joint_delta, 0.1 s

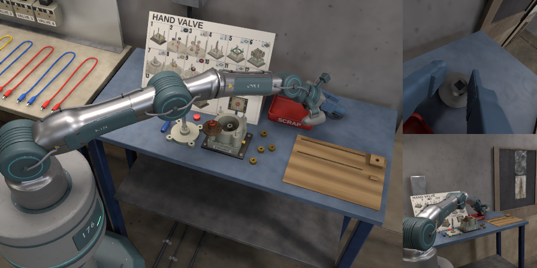R joints -41 76 32 -31 19 -149, 795 609 31, 72 40 -56, 53 -85 7, 37. Torso joints 110. Base. Camera 730 -508 1055, -24 62 -75, 94 35 -1

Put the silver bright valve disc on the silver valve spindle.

R500503496501501499500 B500500500
